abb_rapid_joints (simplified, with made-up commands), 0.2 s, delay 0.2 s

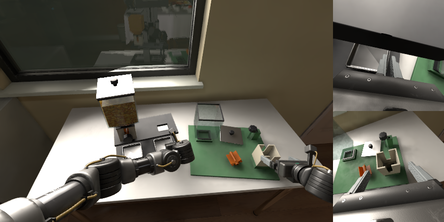R joints 0 57 -18 114 -23 -41 -109, 525 -419 147, 77 5 -64, 6 -100 0, 105. L joints 43 -2 -80 60 11 -74 -96, 637 19 38, 67 24 -70, 34 -94 0, 11. Torso joints 786. Base. Camera 132 7 757, 72 7 -69, 9 -100 0
T_ROB_R: MoveAbsJ [-0.4,56.9,-17.6,114.2,-22.8,-40.6,-108.9], v10, fine, tool0;
T_ROB_R: g_MoveTo 105.0;
T_ROB_L: MoveAbsJ [43.4,-1.7,-79.7,59.6,11.0,-74.5,-96.2], v10, fine, tool0;
T_ROB_L: g_MoveTo 11.5;
Set_torso [786.1];
Set_base [0.0,0.0,0.0];

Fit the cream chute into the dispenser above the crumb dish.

T_ROB_R: MoveAbsJ [1.5,55.1,-18.7,111.5,-22.6,-40.0,-110.8], v60, fine, tool0;
T_ROB_L: MoveAbsJ [43.4,-1.7,-79.6,59.4,11.0,-74.3,-96.2], v10, fine, tool0;
T_ROB_L: g_MoveTo 20.4;
Set_base [-0.1,0.0,0.0];
